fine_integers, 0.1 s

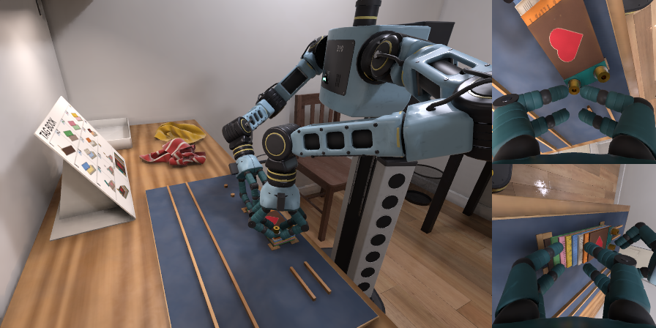R 364 218 43, -24 65 -72, -25 67 70, 28, tips 19 -23 131, 19 22 131, -19 22 131, -19 -22 131. L 341 358 46, 2 11 -99, -99 16 0, 12, tips 19 14 109, 19 -14 109, -19 -14 109, -19 14 109. Base. Camera 454 801 440, -8 -90 -43, -100 8 2
36397,21829,4347,4908,-27521,-11176,2839,1876,-2264,13096,1857,2195,13117,-1857,2196,13117,-1857,-2247,13114,34052,35846,4582,-19771,23283,1125,1236,1855,1441,10852,1857,-1416,10863,-1857,-1379,10880,-1857,1396,10885,0,0,0

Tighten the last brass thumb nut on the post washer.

36281,21972,4091,4906,-27465,-11236,3148,1840,-2539,13178,1857,2183,13114,-1857,2184,13114,-1857,-2521,13144,32873,35783,4604,-26098,16253,1580,1242,1856,1438,10856,1857,-1410,10950,-1857,-1340,10889,-1857,1429,10906,0,-4,0
